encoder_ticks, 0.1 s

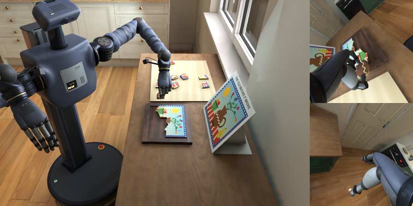R joints 108 78 -68 125 -91 95 -134, 420 -320 313, 0 0 -100, 100 0 0, 96, tips 15 -12 123, 21 106 124, 4 106 125, -13 107 122, -28 104 102. L joints 68 103 -81 125 108 -46 -37, 359 360 68, -2 0 -100, -64 77 2, 25, tips 16 -19 107, 16 -74 108, 6 -45 63, -10 -42 56, -22 -42 51. Torso joints 594. Base. Camera 1071 -532 891, -51 60 -61, 77 64 -1
3282,2936,1273,3470,1013,3132,525,96,15,-12,123,21,106,124,4,106,125,-13,107,122,-28,104,102,2824,3215,1122,3475,3281,1523,1625,25,16,-19,107,16,-74,108,6,-45,63,-10,-42,56,-22,-42,51,594,0,0,2048

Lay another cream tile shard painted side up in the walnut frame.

3282,2936,1273,3469,1013,3132,524,96,15,-12,123,21,106,124,4,106,125,-13,107,122,-28,104,102,2810,3088,1161,3475,3139,1528,1826,10,16,-26,105,17,-67,106,6,-45,63,-10,-42,56,-21,-41,51,594,0,0,2048
